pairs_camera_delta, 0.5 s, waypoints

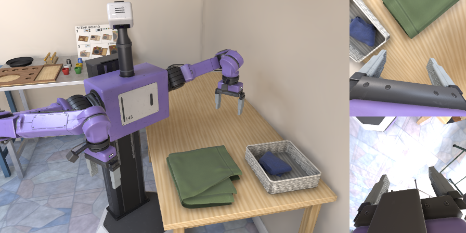R -226 197 916, 2 87 49, 83 26 -50, 94. L 235 -35 1230, 4 87 48, -82 -25 52, 94. Base. Camera 815, -2 -87 -49

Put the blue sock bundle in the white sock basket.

R: position x=+0 y=+0 z=+0 | L: position x=-11 y=-3 z=+5 rotation rx=+0.3 ry=-0.8 rz=+0.2
